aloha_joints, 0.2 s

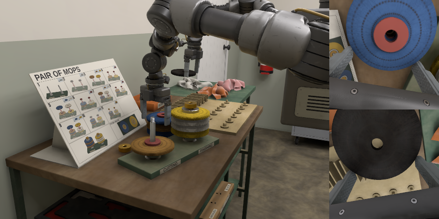R joints 119 41 -132 70 -73 24 -59, 608 -481 165, 8 -3 -100, -9 -100 3, 107. L joints 106 -10 -125 70 -59 27 -114, 572 -12 64, 0 0 -100, -96 28 0, 107. Torso joints 714. Camera 93 913 405, 41 -87 -28, -90 -43 0
[1.849, -0.173, -2.175, 1.216, -1.033, 0.476, -1.993, 0.97, 2.071, 0.711, -2.306, 1.222, -1.267, 0.419, -1.029, 0.97, 0.714]

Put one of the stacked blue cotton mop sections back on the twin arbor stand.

[1.869, -0.171, -2.167, 1.220, -1.043, 0.493, -1.993, 0.88, 2.071, 0.711, -2.306, 1.221, -1.266, 0.419, -1.029, 0.88, 0.714]
